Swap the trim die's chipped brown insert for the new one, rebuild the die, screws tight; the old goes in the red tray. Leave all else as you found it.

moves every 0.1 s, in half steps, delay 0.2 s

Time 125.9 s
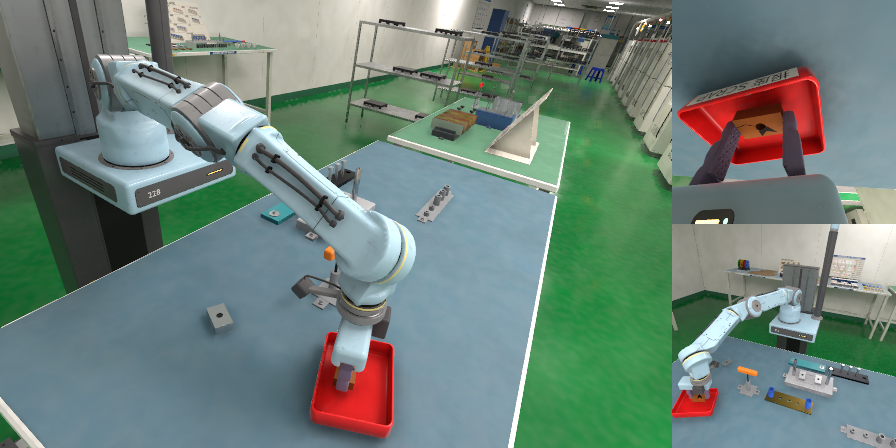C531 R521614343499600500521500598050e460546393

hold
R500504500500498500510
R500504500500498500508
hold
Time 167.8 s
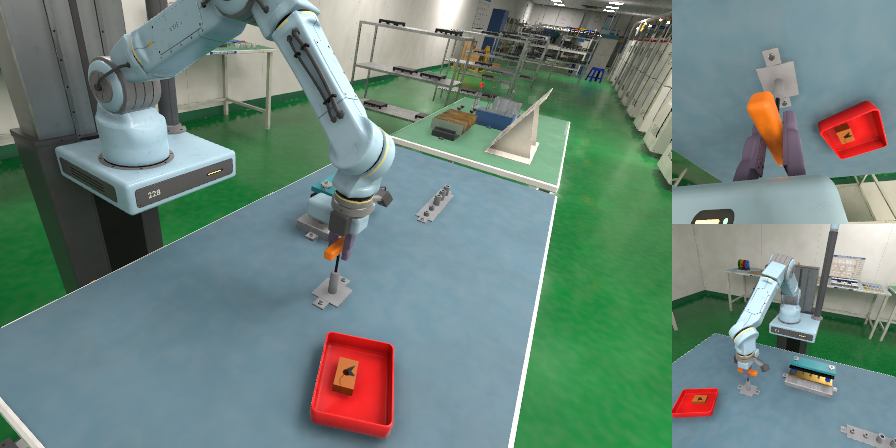C531 R517596384500600501585501447017e466499427

R500490500
R500478500
R498464500
R500454500
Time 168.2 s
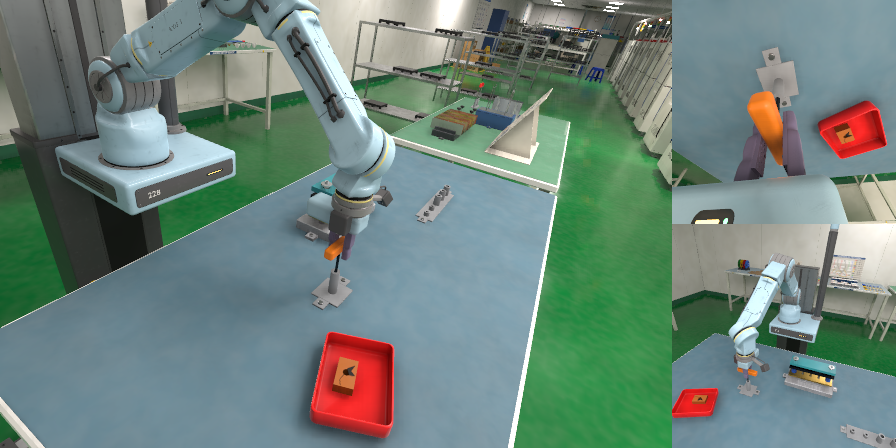C531 R517596384500600501585501447017e466498427

R500446500500500502500
R500442502
R499450506
R497458510500490500500
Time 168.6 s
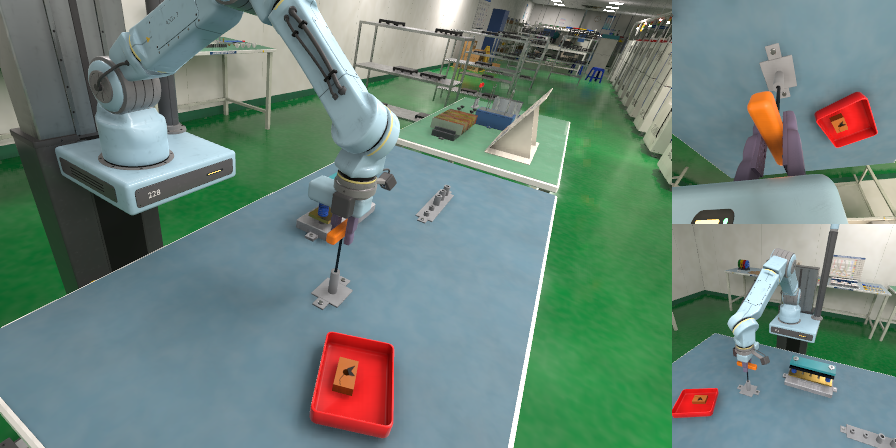C531 R517586384499600501585501447017e464494429

R496470521500452500500
R495474531500412500500e467470494
R492478537500394500500
R490478539500388500500
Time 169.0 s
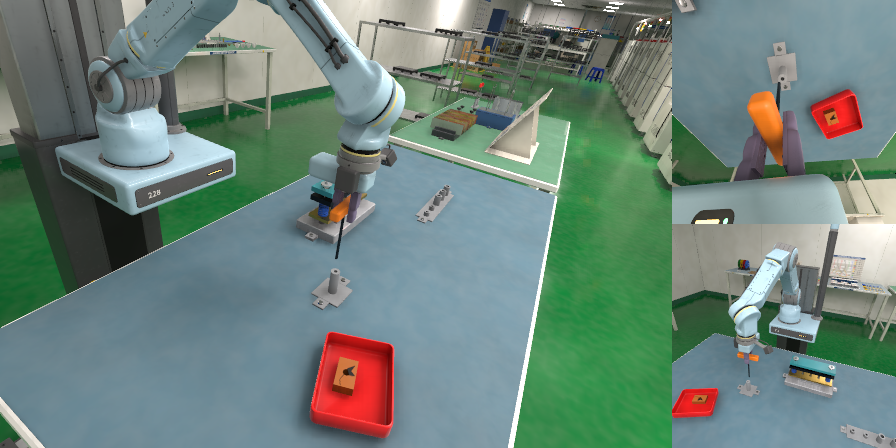C531 R517577387499600501592501461017e460488431

R491480543500388502500
R493482543500388502500
R493482543500388500500
R493482543500388500500
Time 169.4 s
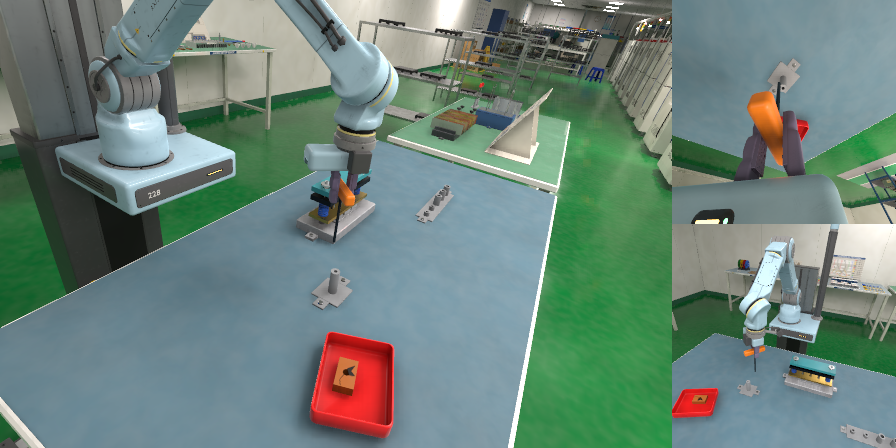C531 R515572395499600500591501541017e453482430

R491480543500388500500
R491480543502386502500
R491480543500386502500
R493482541500388500500
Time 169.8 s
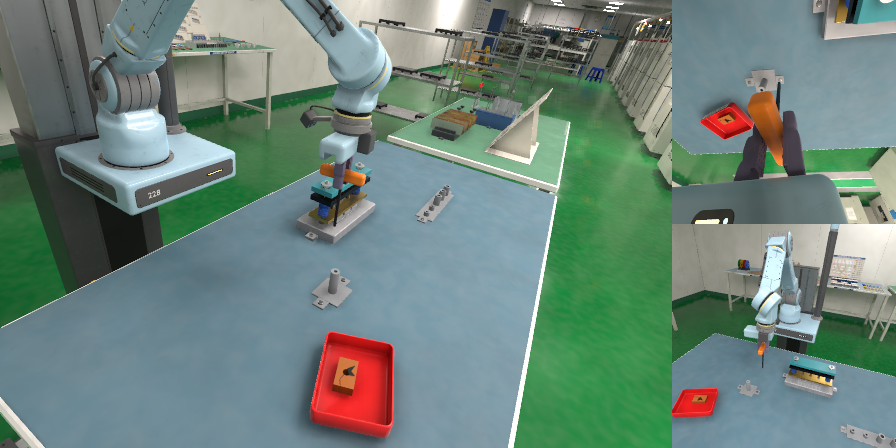C531 R513568405500600499531501595017e447477429

R493482541500388500500
R491482541500386500500
R491482543502388500500
R491480543502388500500e478492486
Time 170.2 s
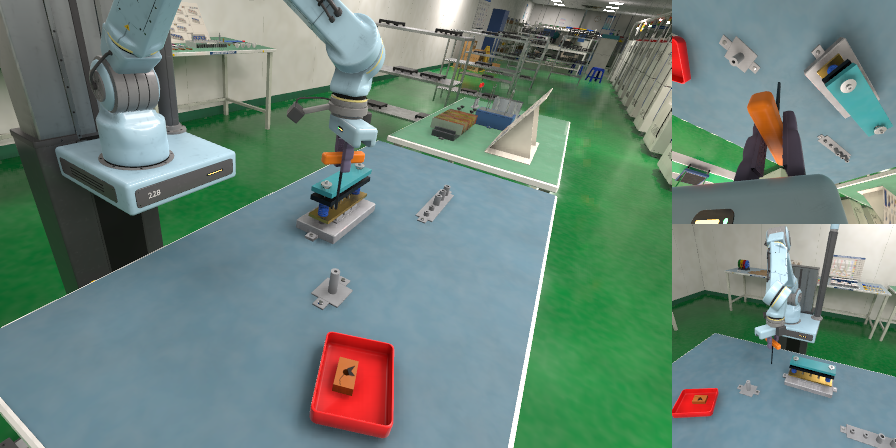C531 R511564414500600500448500585017e442474428

R491480541500388500500e480494486
R491482543500386500500
R491482543500386500500
R493482541500388500500
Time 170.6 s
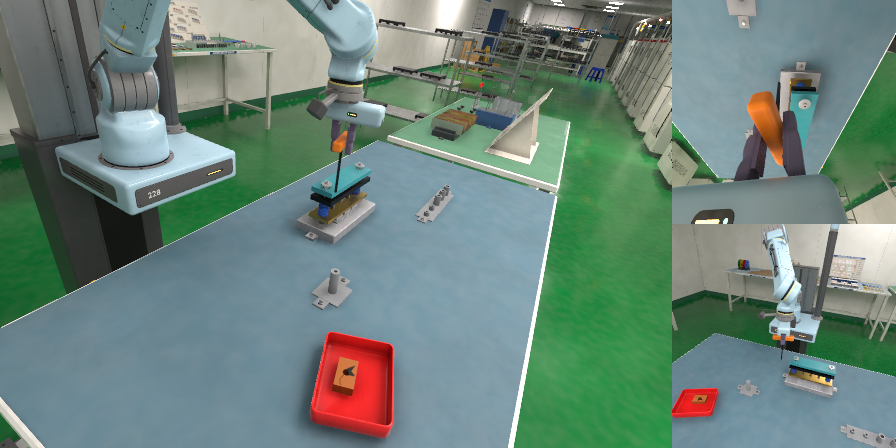C531 R509560423500600500402500518017e437472426

R493484541500392500500
R493490541500400502500
R494502533500430502500
R494514523500458500500
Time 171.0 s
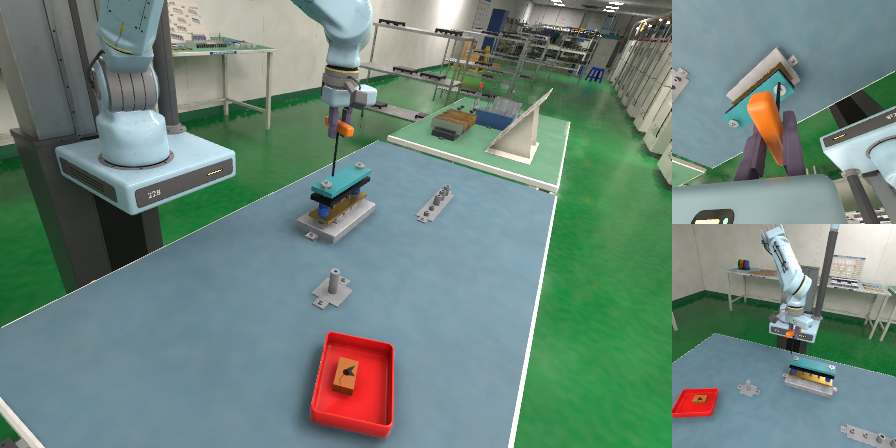C531 R508556432501600500421501438017e434471425

R498524514500482500500
R499528506
R500520502
R500508500
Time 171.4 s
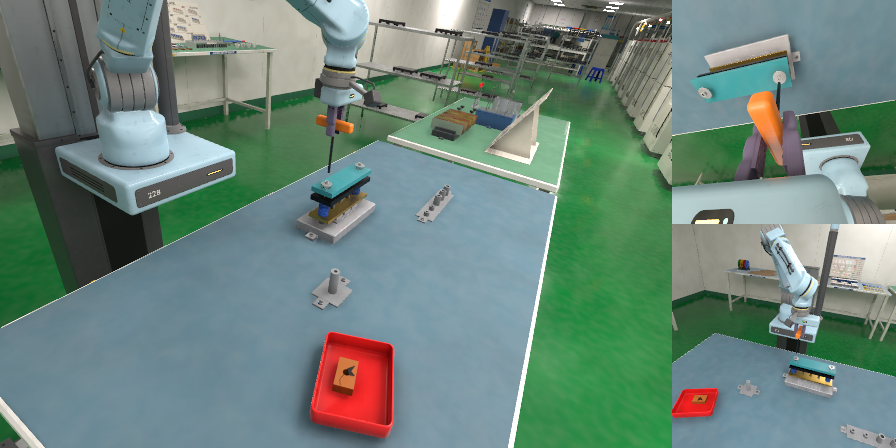C531 R506559438500600500449500414017e435472423

R500502500
R500502500
hold
hold
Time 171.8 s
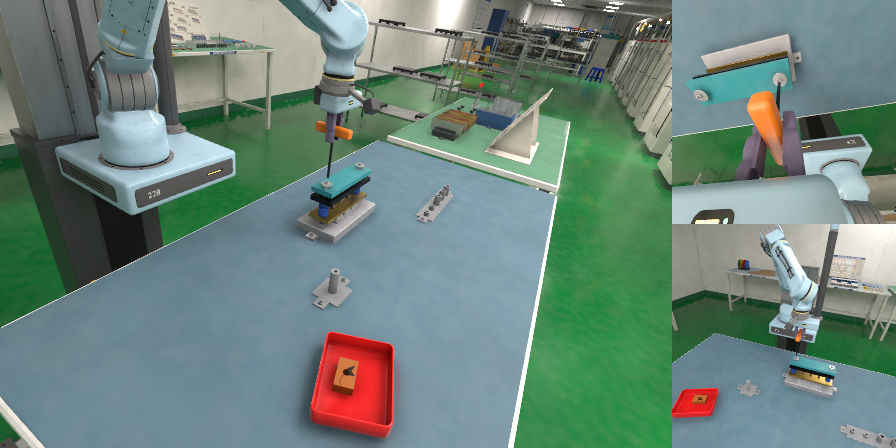C531 R507561438500600500449500414017e436473423

hold
R498506500
R498512500502498498500
R498516498
R500514498
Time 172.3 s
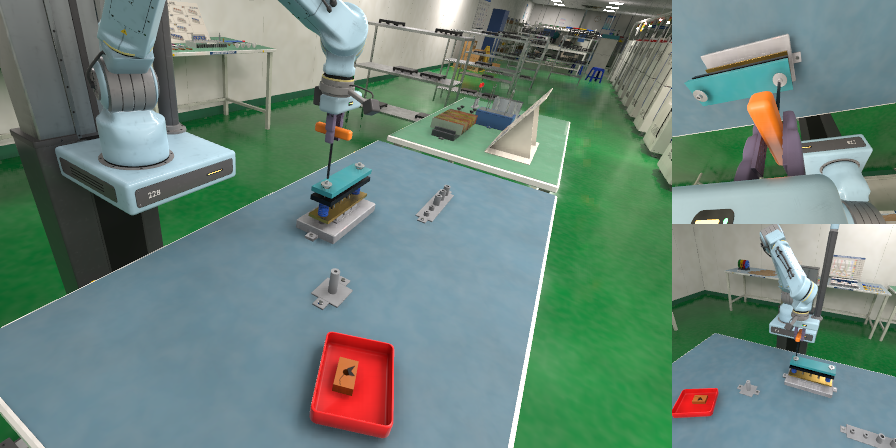C531 R506562438500600500449500414017e436474423

R500510502
hold
hold
R498504502502546502500
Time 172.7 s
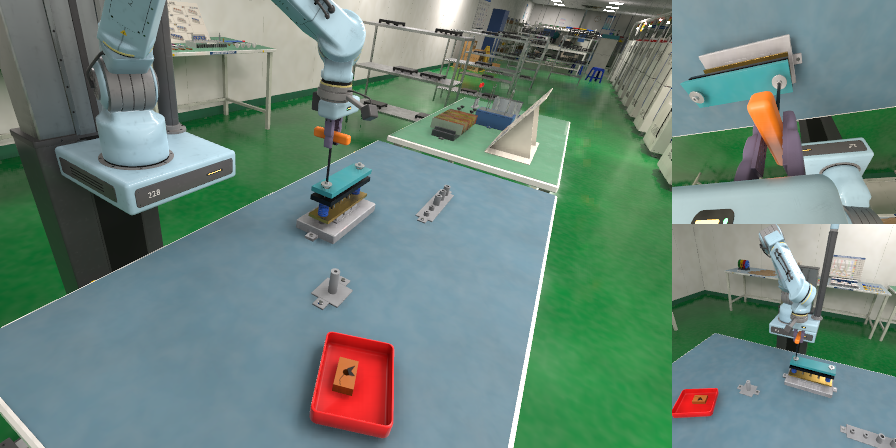C531 R506564438501600501449501414017e436474422

R496504504502590500500
R497504506500608500500
R497504506500610500500e502486532
R499504506500610500500
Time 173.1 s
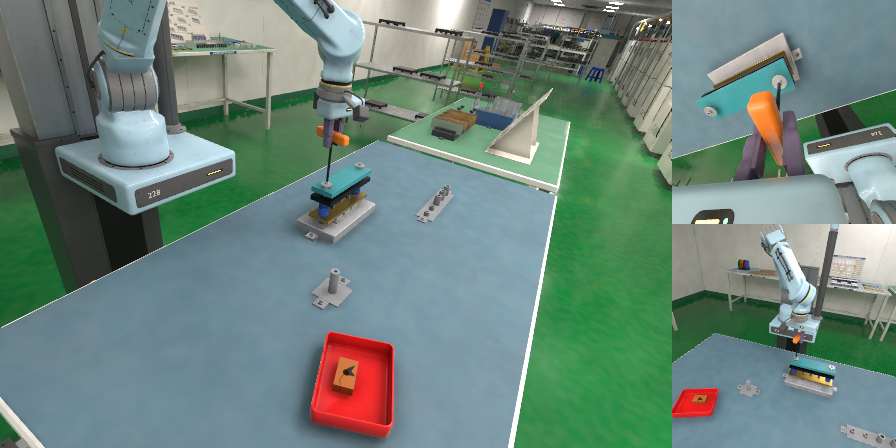C531 R506564438501600501425501434017e436473425

R499504506500610500500
R501504506500608500500
R503504506498608500500
R505504506498610500500
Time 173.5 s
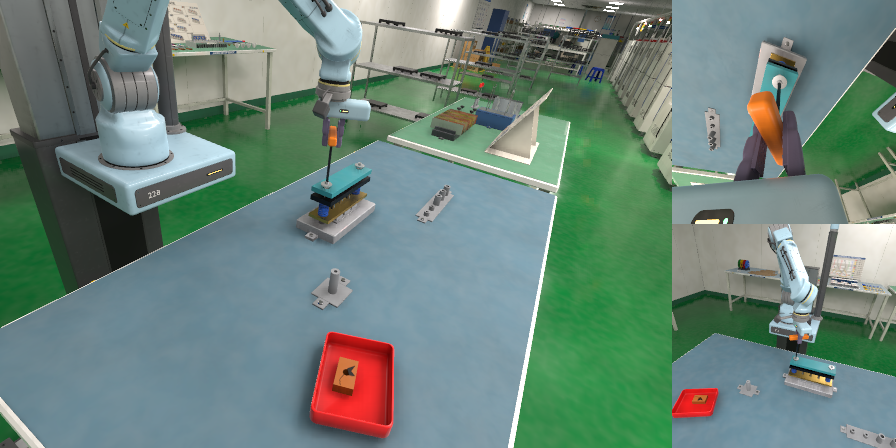C531 R505564440501600501400501510017e437470432

R506502503498614500500
R506502501500614500500
R506502499498614500500
R506502499498616500500
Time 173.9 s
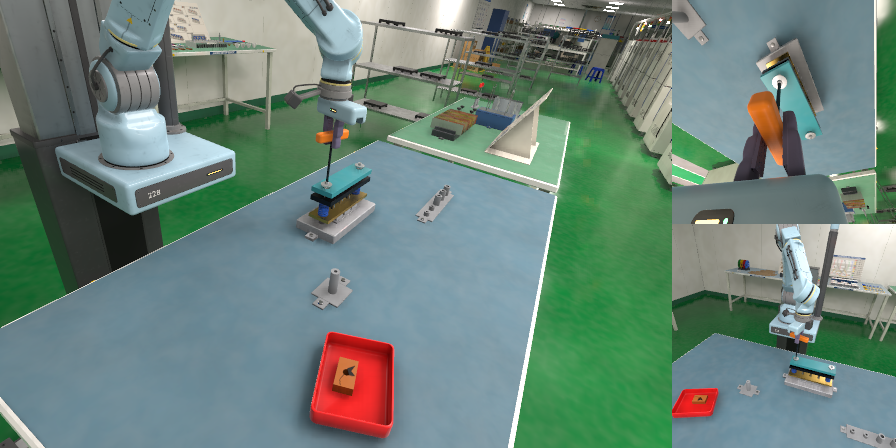C531 R506564441500600500439500579017e439468440

R508502497498616500500
R508502495498614502500
R505502493498614502500
R505502491498614500500
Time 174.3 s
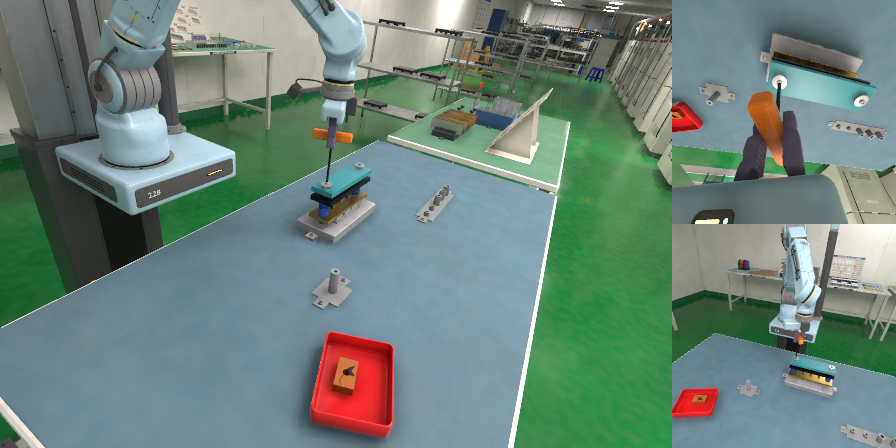C531 R508564442501600500520500598017e441467447

R503502492498616500500
R503502490500620502500e510504521
R501502490500622502500e510504521
R499502488500620502500e511502525
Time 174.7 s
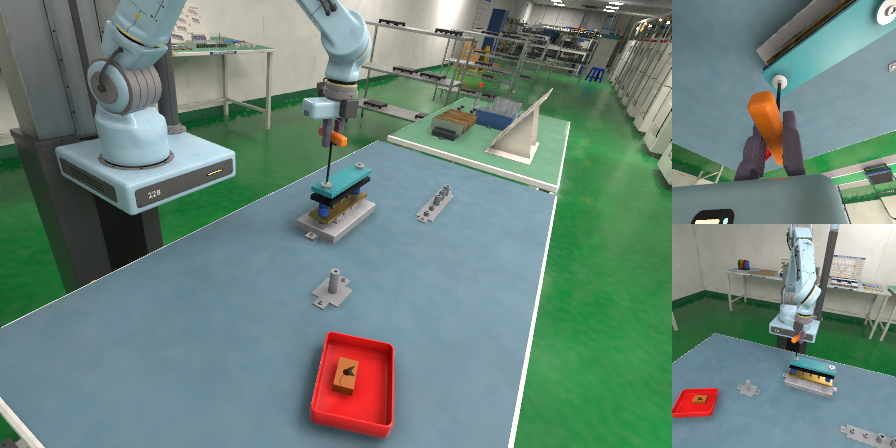C531 R509564441500600500586500550017e443467453

R497502490498622502500e509502529
R495502491498620502500
R493502491500620500500
R491502493500616500500
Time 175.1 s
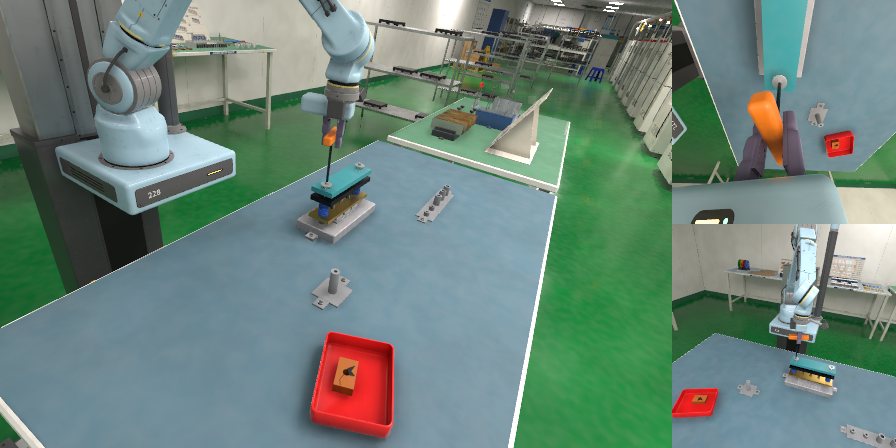C531 R509565439500600501593501464017e445468457

R493494495500578502500
R496488498
R500484500498468502500
R502488504498414502500
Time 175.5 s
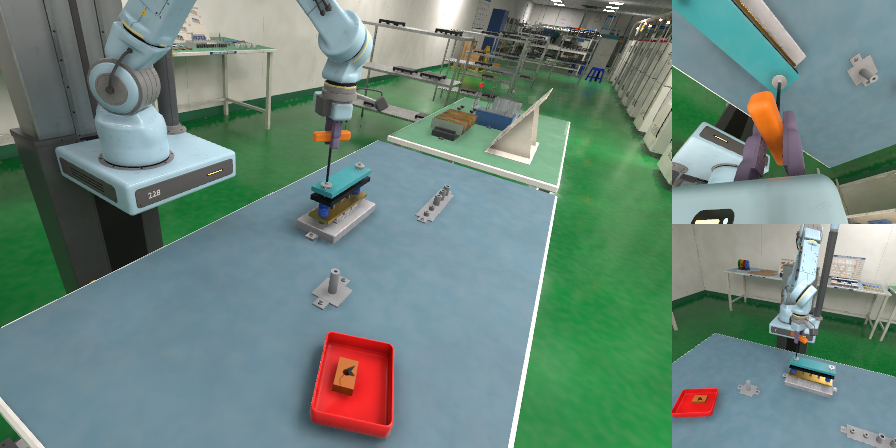C531 R508565438500600501541501409017e445468463

R507500505500388502500
R505502506500382502500
R501500506500382500500
R501500508500382500500
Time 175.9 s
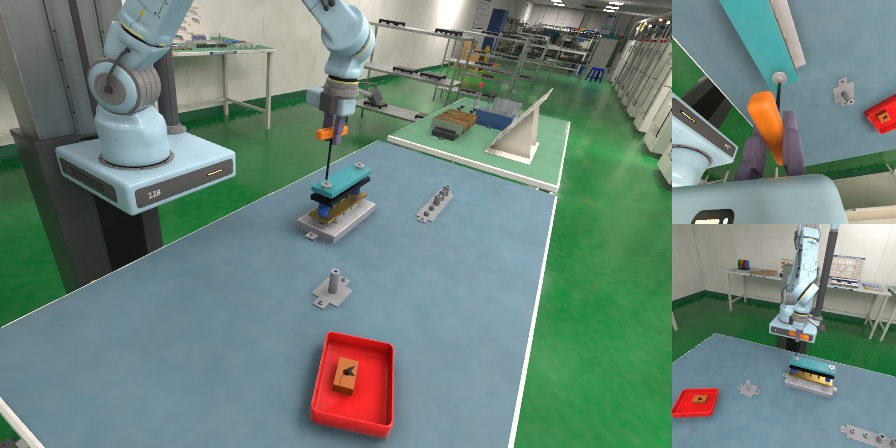C531 R509563439499600501580501441017e444467460

R499500508500384500500
R499500508500386500500
R497500506498386500500
R494500505498386500500
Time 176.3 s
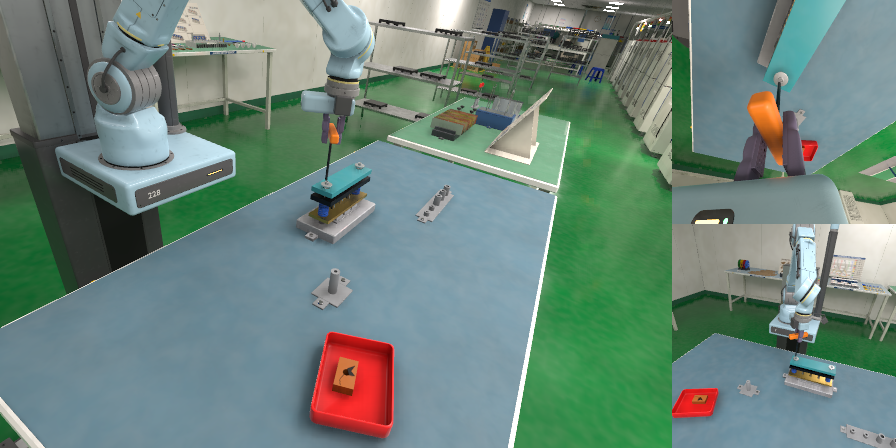C531 R509563440499600500597501524017e443467454

R494498505500386502500
R494498503500388502500
R494500501500386500500
R492500501500386500500
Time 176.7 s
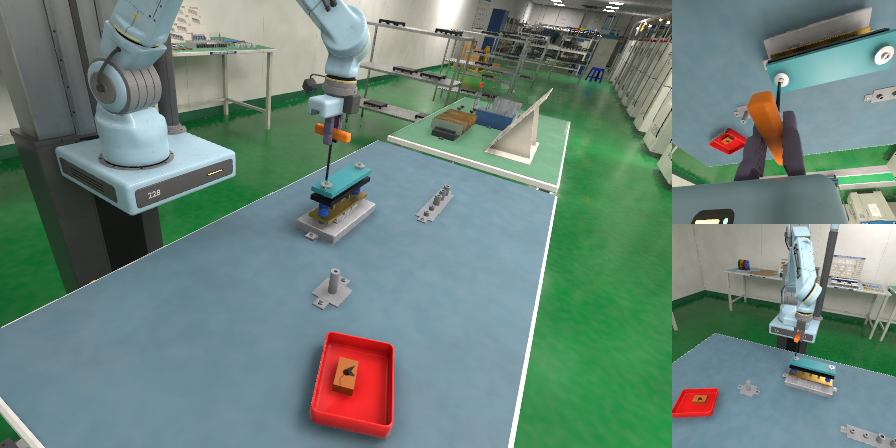C531 R508563441499600499546501589017e441467449

R492500499500388500500
R494500497500390500500e488502465
R493500495500392500500
R495500494500392500500
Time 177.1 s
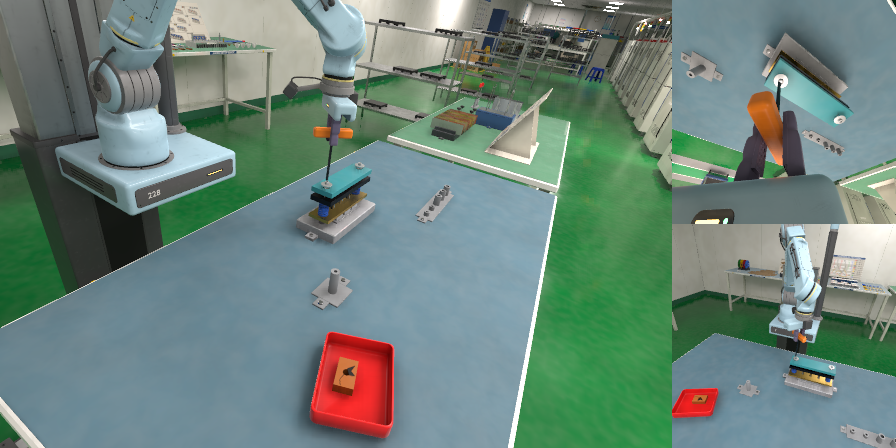C531 R506563441500600499463501593017e439467443

R498502496500392500500
R497500494500392500500
R499500492500392500500
R501500492500392500500
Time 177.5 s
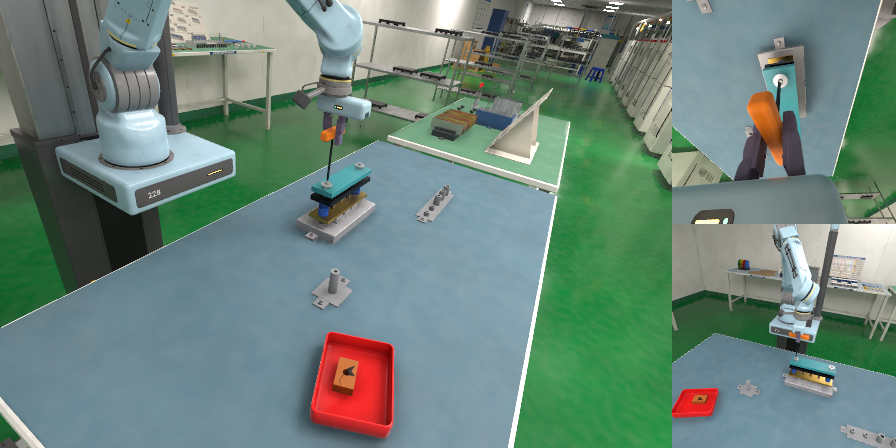C531 R506563440501600500407501538017e437468436

R503500494500392500500
R503500494500394500500
R503500494500390500500
R504502496500412500500
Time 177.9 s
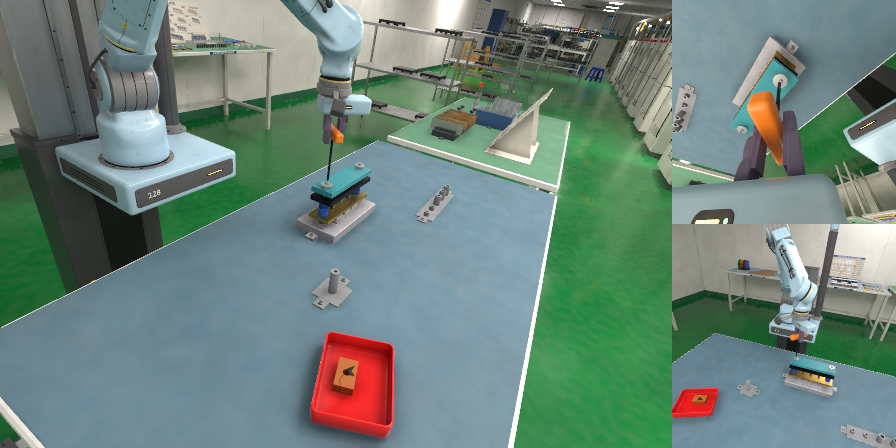C531 R506563439501600500409501459017e436470429

R504502500500456500500
R502506500500488500500
R500512500
R498512500
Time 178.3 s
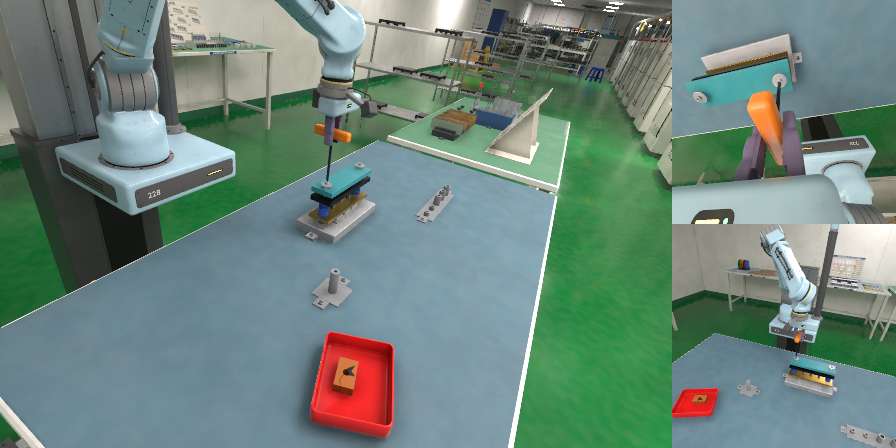C531 R506563438501600501448501414017e436473423

R500506500500500500500
R500504500
hold
hold
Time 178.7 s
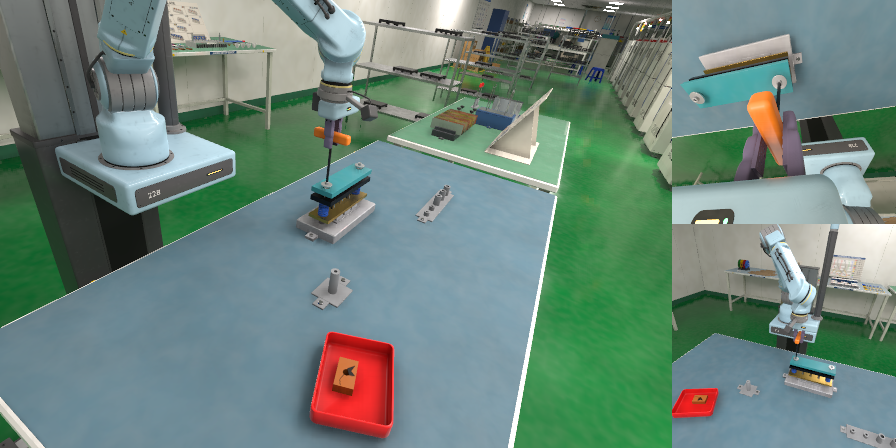C531 R506564438501600501449501414017e437474423

R498504502500544500500e501496508
R496504504500590500500
R497504506500608500500
R497504506500610500500
R499504506500610500500
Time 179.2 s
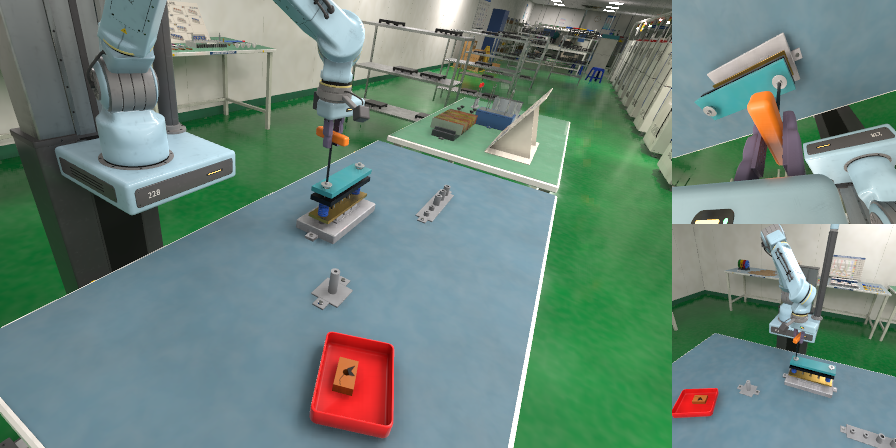C531 R506564438501600501425501434017e437473425

R499502506500610500500
R501502506498612500500
R503502506498608500500
R505502506498610500500
